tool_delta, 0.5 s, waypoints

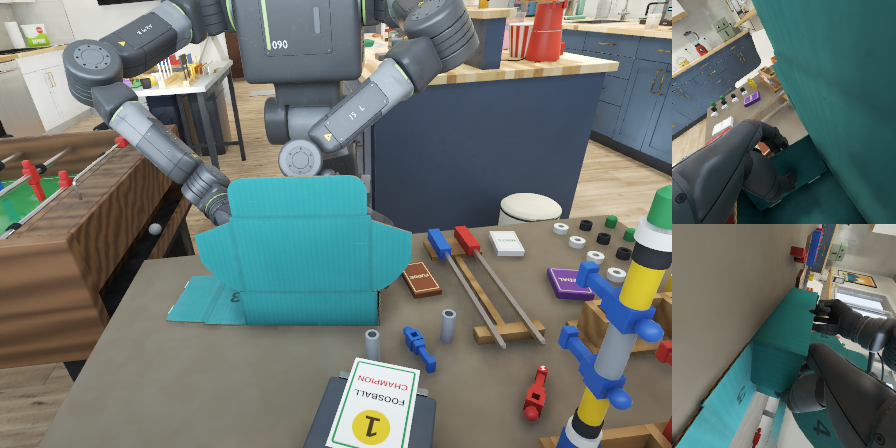R -166 400 541, -3 47 -88, 100 -1 -4, 0, tips 16 43 123, 27 54 126, 4 35 115, -10 43 56, -22 41 51. L 38 400 533, 2 97 -22, -99 5 15, 26, tips 15 -26 124, 24 -67 124, 6 -67 124, -10 -41 62, -21 -39 57. Base. Camera 450, -3 48 87, 100 5 0

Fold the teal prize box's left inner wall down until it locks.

R510500503500502498500t504531483i491480490m501503502r500500500l501499501 L499500498496501497493t501495499i500501500m500501500r500500500l500499500 B500500500
